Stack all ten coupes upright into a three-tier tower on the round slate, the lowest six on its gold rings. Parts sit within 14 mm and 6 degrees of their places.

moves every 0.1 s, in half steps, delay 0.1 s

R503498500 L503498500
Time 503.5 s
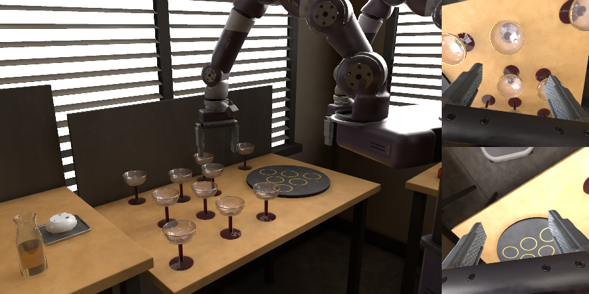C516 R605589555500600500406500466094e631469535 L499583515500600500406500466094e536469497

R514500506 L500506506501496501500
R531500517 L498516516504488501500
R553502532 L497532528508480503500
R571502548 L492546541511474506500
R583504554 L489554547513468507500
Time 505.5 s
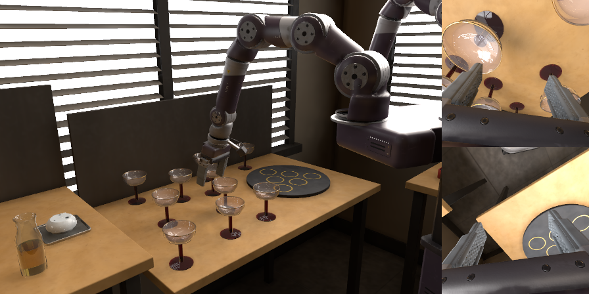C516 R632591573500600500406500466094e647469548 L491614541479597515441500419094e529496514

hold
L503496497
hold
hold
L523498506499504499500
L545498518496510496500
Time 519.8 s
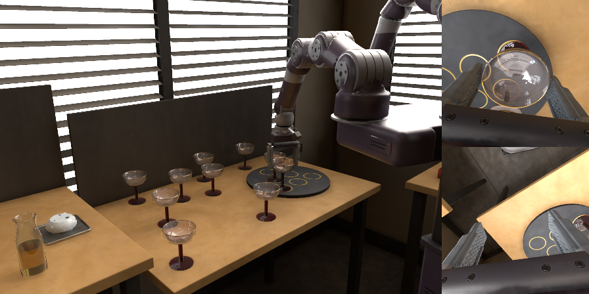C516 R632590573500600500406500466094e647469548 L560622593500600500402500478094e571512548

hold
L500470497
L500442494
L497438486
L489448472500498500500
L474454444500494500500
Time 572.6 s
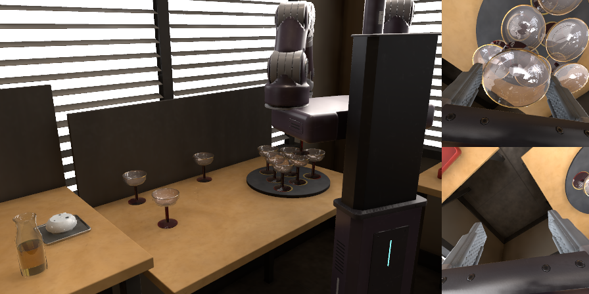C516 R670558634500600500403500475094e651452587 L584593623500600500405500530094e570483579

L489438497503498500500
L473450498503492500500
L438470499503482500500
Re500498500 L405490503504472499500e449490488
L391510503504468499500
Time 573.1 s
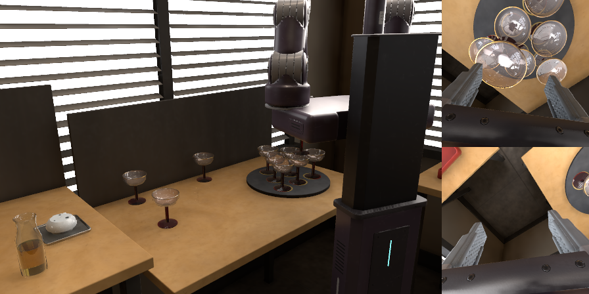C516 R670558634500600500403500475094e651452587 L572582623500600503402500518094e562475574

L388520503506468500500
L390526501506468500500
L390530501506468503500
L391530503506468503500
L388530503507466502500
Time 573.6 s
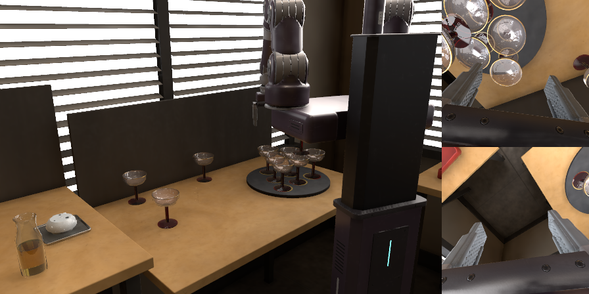C516 R670558634500600500403500475094e651452587 L543589624499600507401500488094e548478576

L388532503507466502500
L390532501506468503500
L392536501506470506500
L391542503506468506500
L394546503506468503500
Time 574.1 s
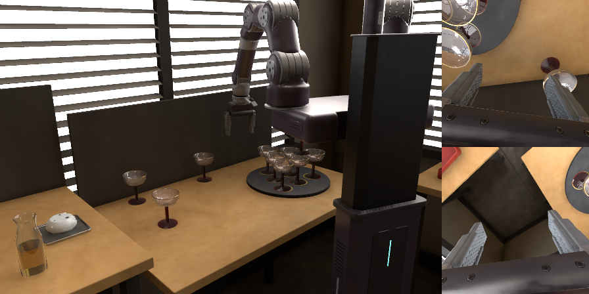C516 R669558634500600500403500475094e651452587 L514599625495599511409500459094e532486579

L397548503507470504500
L397552503506470506500
L404552501504472504500
L421546502504476504500
L445532501504484504500
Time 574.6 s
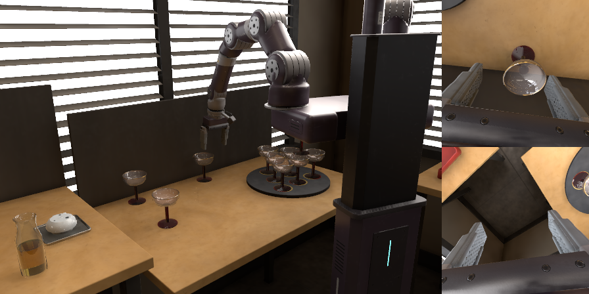C516 R669558634500600500403500475094e651452587 L489612626490599513422500437094e518501581

L470516498503492503500
hold
L500498500
hold
hold
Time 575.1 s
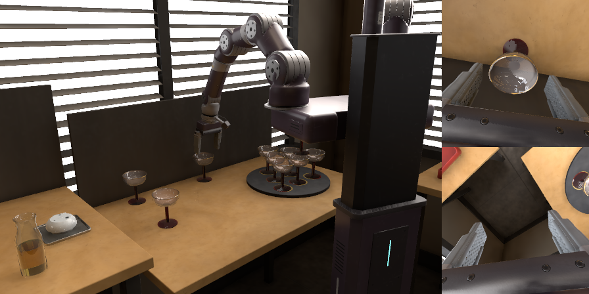C516 R669558634500600500403500475094e651452587 L485614626489598513424500435094e516503581

hold
L501528496500498500500
L501552496
L493552507
L481532521
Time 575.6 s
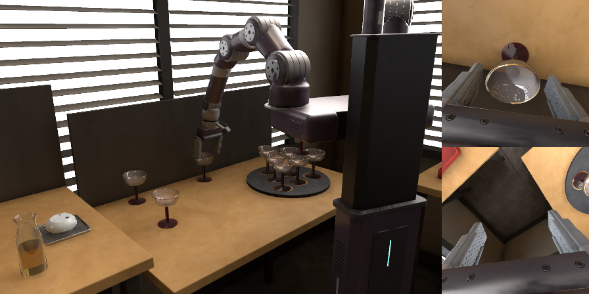C516 R669558634500600500403500475094e651452587 L485623626489599513425500434094e515511583

L478518524
L480506522
L487500513
hold
hold
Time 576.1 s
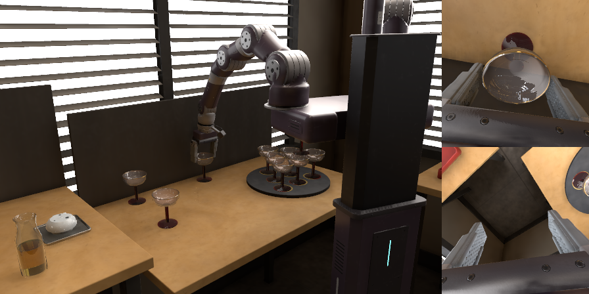C516 R669558634500600500403500475094e651452587 L480625631489598513425500434094e513516585

L501498499501500501481
hold
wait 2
L501496499
L507476499
L516452499500500500500
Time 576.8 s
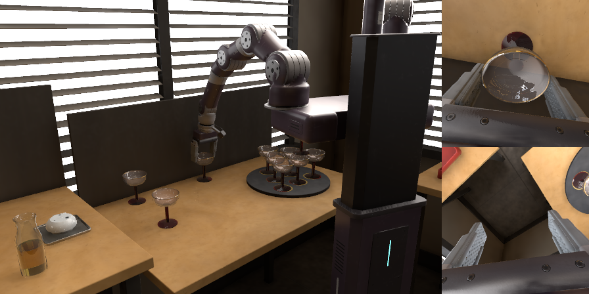C516 R669558634500600500403500475094e651452587 L481625631488598513425500434089e514514585

L534428498
L552412497
L572414497499502499500
L585426498499502499500
L593440499499502499500
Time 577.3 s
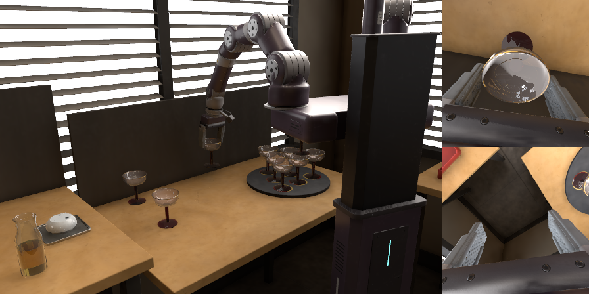C516 R669558634500600500403500475094e651452587 L494605631488598513424500434089e524495582

L602450499499502499500
L605458499500504500500
L608460499
Re500498500 L608460499e561472483
L606464497499504499500
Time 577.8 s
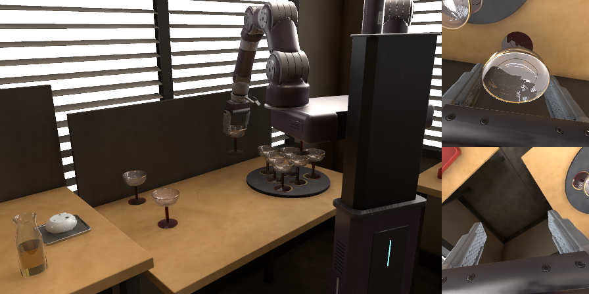C516 R669558634500600500403500475094e651452587 L521593632487598514423499436089e541483579

L606466497
L608468499
L608476499500502497500
L608484499500504497500
L589496497
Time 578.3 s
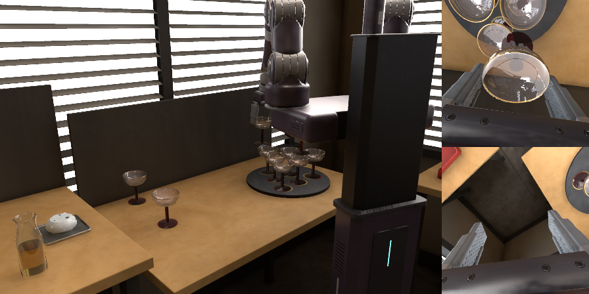C516 R670558634500600500403500475094e651452587 L549586632488598514422499438089e556479576

L564504497
L533504499
L510500499
hold
L499498496
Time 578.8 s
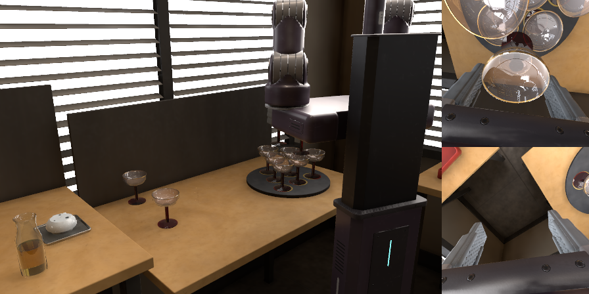C516 R670558634500600500403500475094e651452587 L561586633489598514421500439089e560480576

hold
hold
L496520496
L493542493
L494540494
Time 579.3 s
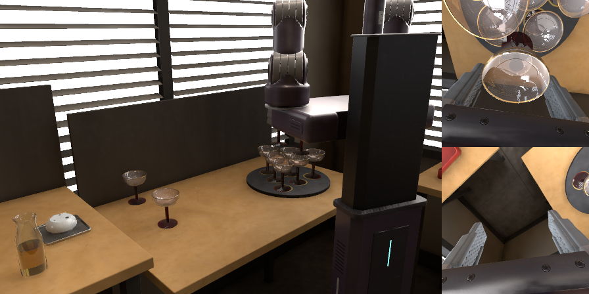C516 R670558634500600500403500475094e651452587 L560590632489599513421499439089e560483578

L497526497501502501510
L500510497
L500502494500500500500
hold
hold
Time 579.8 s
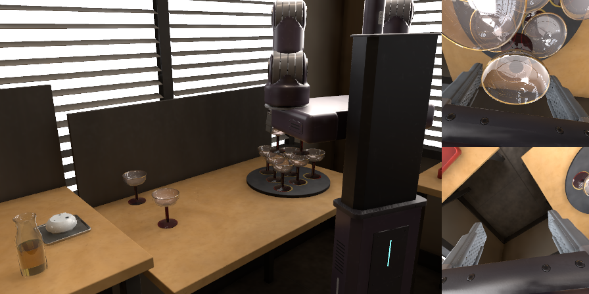C516 R670558634500600500403500475094e651452587 L560595632489598514421499439094e560485579

hold
L499470499
L497442494501500499500
L488436484500498497500
L474448470499494499500
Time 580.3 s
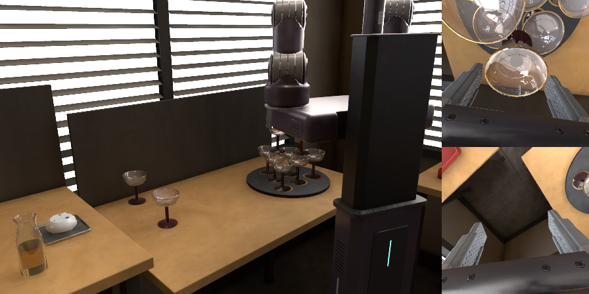C516 R670558634500600500403500475094e651452587 L560587632489598514421500439094e559479575

L451472447497490500500
L430496428496486499500
L421514418496486496500
L418526415494484494500
L422530417490484493500
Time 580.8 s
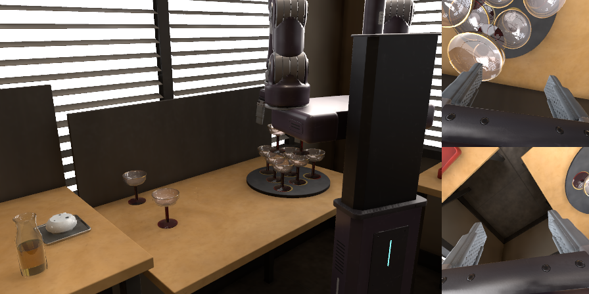C516 R670558634500600500403500475094e651452587 L544584615491599511428501431094e550472565

L424532415487484490500
L425530417487486490500
L423530418489486489500
Re500498500 L422532417493484493500e445516481
L421532415496484499500e447518474
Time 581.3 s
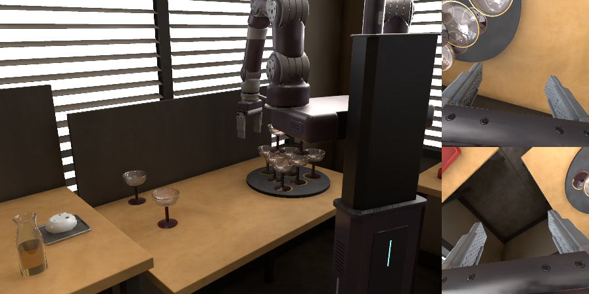C516 R669558634500600500403500475094e652452587 L524593594500600501438501421094e535474562

L419532417499484501500
L421532418499484501500
L421530418499484501500
L421530418500486503500
L419530417500486503500
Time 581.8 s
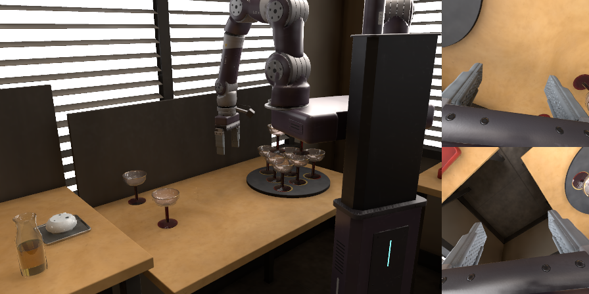C516 R669558634500600500403500475094e652452587 L503601572501600501450501413094e519479553

L421528418497484503500
L419526417497484503500
L419524417499484501500
L419524417499484501500
L419522414497484503500
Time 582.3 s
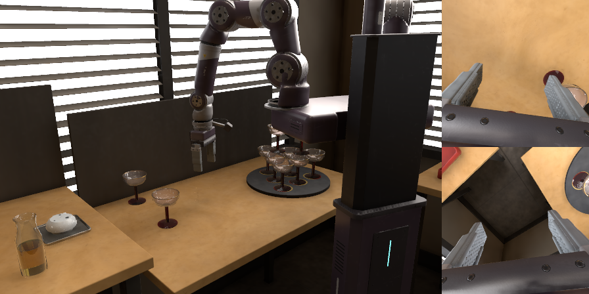C516 R669558634500600500403500475094e652452587 L482608551501600501463502407094e504486540

L418522415497484503500
L421520418499484501500
L432516430499488501500
L449512444497490503500
L472508468
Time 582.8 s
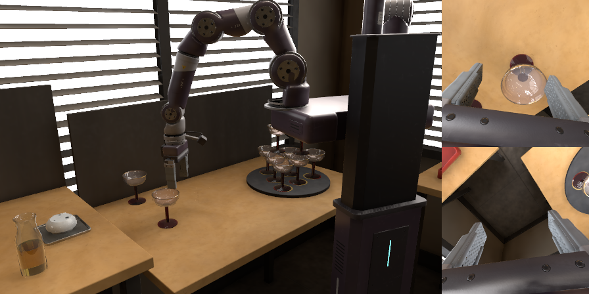C516 R669558634500600500403500475094e652452587 L463614530501600501475501403094e493494528

hold
hold
L500498500
hold
hold
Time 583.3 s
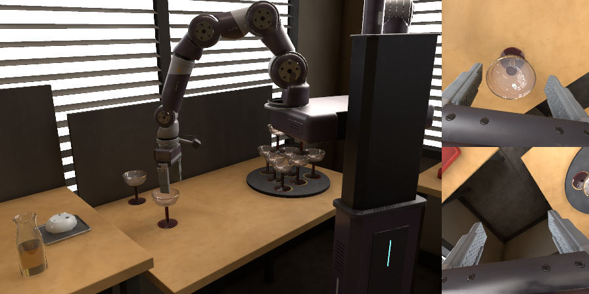C516 R669558634500600500403500475094e651452587 L461615528500600500477500403094e493495527

L508528500501500501500
L513554502
L497552506
L476534507
L469516508
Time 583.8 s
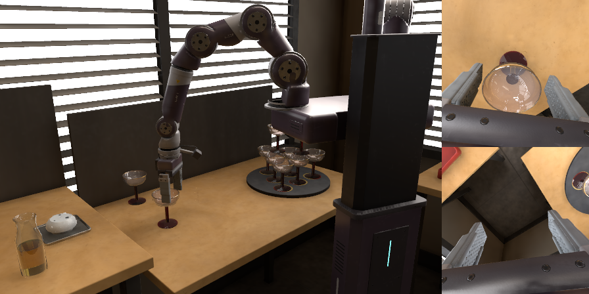C516 R669558634500600500403500475094e651452587 L460625529500600500477500403094e489504528

L470506507
L482500504
hold
hold
L503498500500500500481
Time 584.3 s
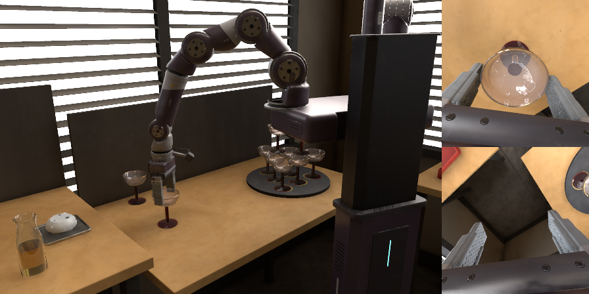C516 R669558634500600500403500475094e651452587 L455625530500600500477500403094e487506529

hold
hold
hold
L503494500
L506476500
L513452507500504500500
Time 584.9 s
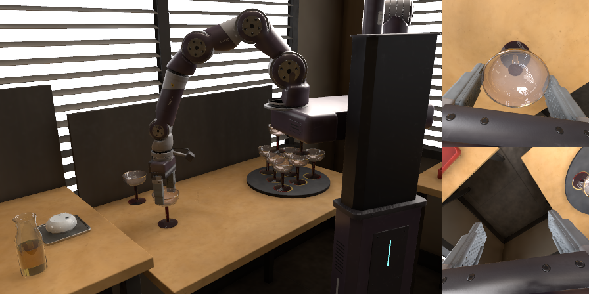C516 R669558634500600500403500475094e651452587 L456624530500600500477500403089e488504529

L535434522500514500500e538440513
L557424536500522500500
L576432549501530499500
L585448556501534499500
L590460561500536497500
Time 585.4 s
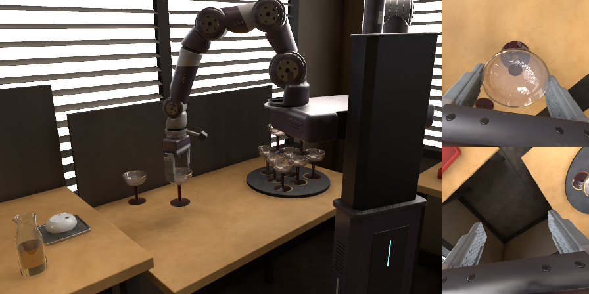C516 R669558634500600500403500475094e652452587 L471607541499600500457500410089e501487535

L590466561500536497500
L591468559501536499500
L592468561501536499500
L592466561500536497500
L592466561500536497500
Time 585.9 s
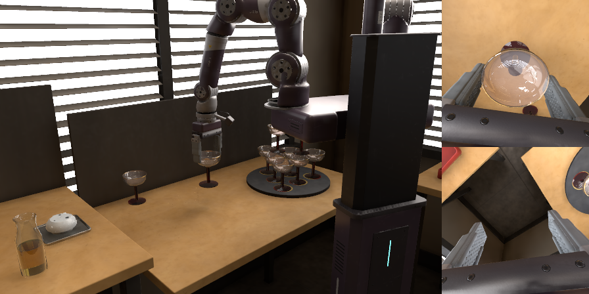C516 R669558634500600500403500475094e652452587 L494599557499600500430499429089e517476545

L592466561501536499500
Re500502500 L592468561503536497500e550466535
Re500504500 L591470559501538496500e546466539
L592472561500538497500
L592474564501538499500
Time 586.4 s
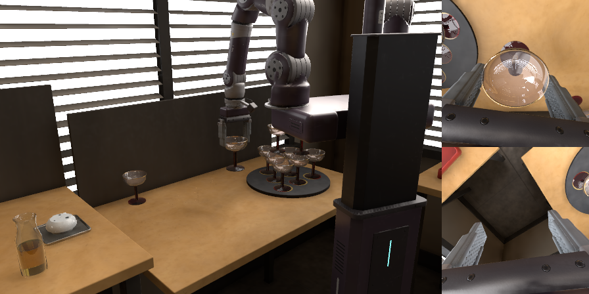C516 R669558634500600500403500475094e651452587 L518590574499600500410499456089e533468554

L594478562501536499500
L597482562500538497500
L595488564500538497500
L594492565501538496500
L594496565501538496500
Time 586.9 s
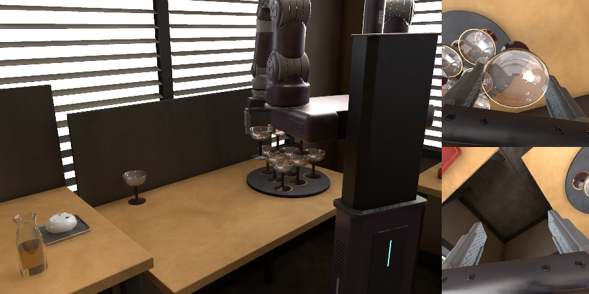C516 R669558634500600500403500475094e651452587 L543587592499600500401499489089e547467561

L594498565501538499500
L591498562501538499500
L576498549501530499500
L556498538500522497500
L529498519500512497500
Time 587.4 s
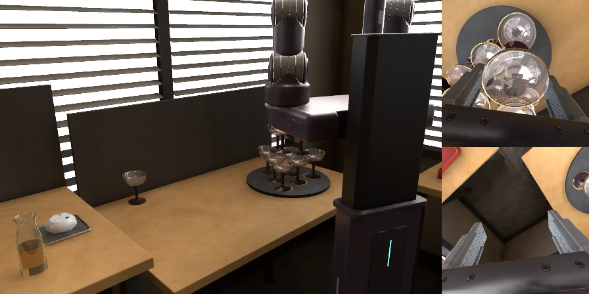C516 R670558634500600500403500475094e651452587 L564587607500600499402500518089e559471569

L508500503501504499500
L499498499
hold
hold
hold
L500522497
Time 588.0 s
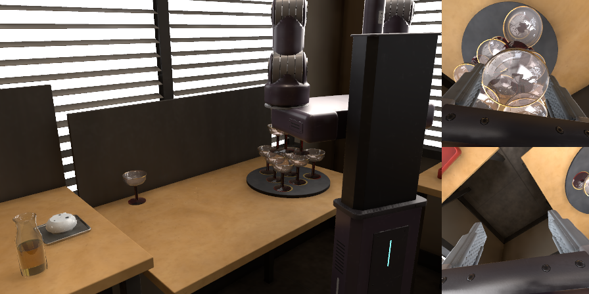C516 R670558634500600500403500475094e651452587 L565587607500600500402500520089e559471569

L501542496
L500540497
L499526499501500499510
hold
L499502496
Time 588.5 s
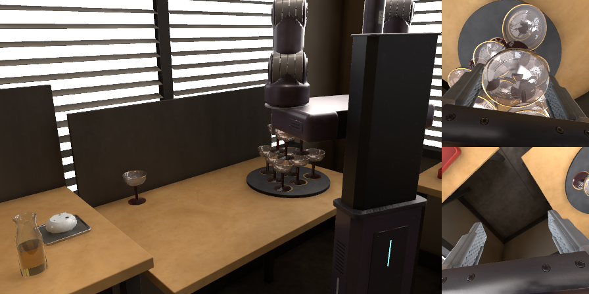C516 R670558634500600500403500475094e651452587 L565595607501600500402501520094e560476574

hold
hold
hold
L500470497
L496442496501500501500
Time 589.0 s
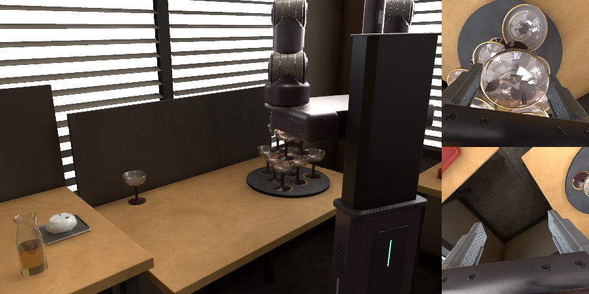C516 R670558634500600500403500475094e651452587 L565593607501600500402501520094e560475572

L482436493501496501500
L462446487503492500500
L431472481504486499500
L401496476506480500500
L390516473506476500500
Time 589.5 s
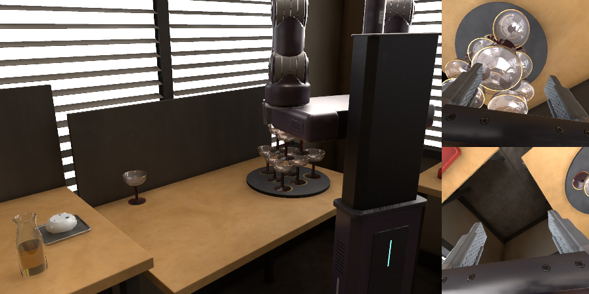C516 R670558634500600500403500475094e652452587 L552583604501600504401500510094e552466564

L389526471504476501500
L392528471499476501500
L390530470496476501500
L390530470496478501500
L389532471497478503500
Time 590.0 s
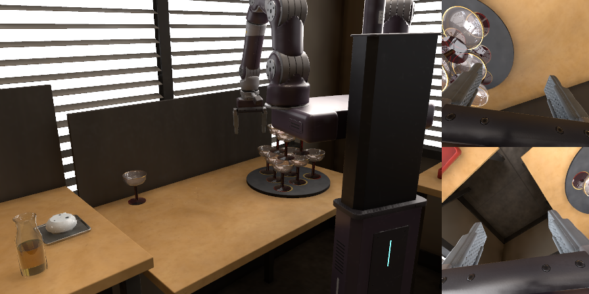C516 R670558634500600500403500475094e652452587 L523590596501600504401501489094e535471565

L390532470497476503500
L392530471500476503500
Re501500499 L389530471503476503500e434536486
L389530471503476503500
L389530471504476504500
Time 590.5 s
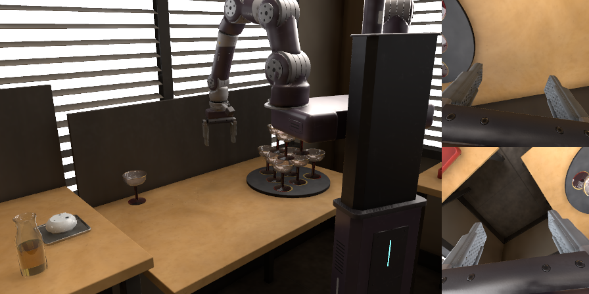C516 R669558634500600500403500475094e651452587 L494599589500600504405501468094e517480563

L390530470506476506500
L389530471507476507500
L390528473510476507500
L387526473511476509500
L386522471511476509500
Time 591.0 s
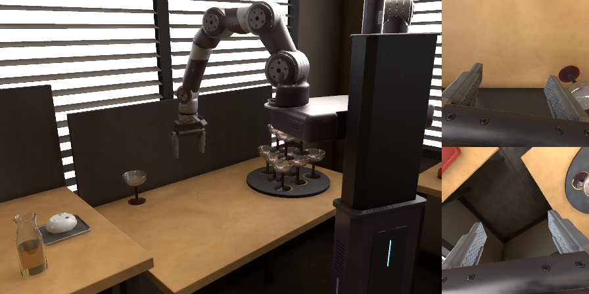C516 R669558634500600500403500475094e651452587 L464606582494599511415501448094e500490556

L386522471511476511500
L386522471513476513500
L386522471514476514500
L386520471515476516500
L401516476514478514500
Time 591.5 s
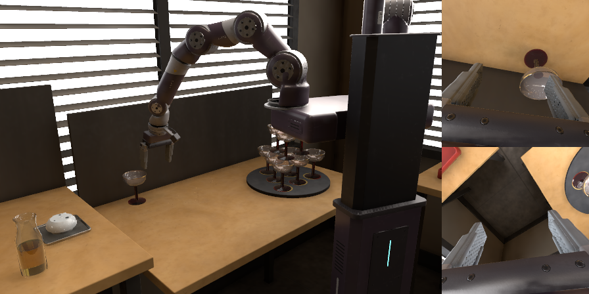C516 R669558634500600500403500475094e651452587 L434612574482596520428500431094e488504548

L423512480510482513500
L456506489
L487500496
hold
L501498499501500501500
